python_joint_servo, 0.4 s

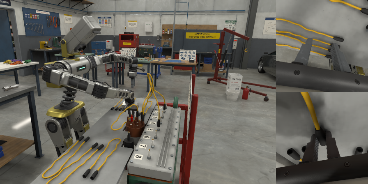R joints 74 -4 -104 68 -93 51 -20, 417 158 15, -1 39 -92, -100 -4 0, 17. L joints 111 80 -109 116 94 -90 42, 363 360 194, 0 -1 -100, 11 -99 1, 40. Torso joints 469. Base. Camera 830 -1159 610, -26 92 -28, 96 27 2
right.servo_j([1.290, -0.065, -1.809, 1.193, -1.620, 0.890, -0.356])
right.gripper.move(0.017)
left.servo_j([1.943, 1.402, -1.908, 2.032, 1.644, -1.564, 0.732])
left.gripper.move(0.040)
torso.move(0.469)
base.move(0.000, 0.000, 0.000)

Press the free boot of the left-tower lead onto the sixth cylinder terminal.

right.servo_j([1.409, -0.039, -1.750, 1.276, -1.558, 1.011, -0.340])
right.gripper.move(0.000)
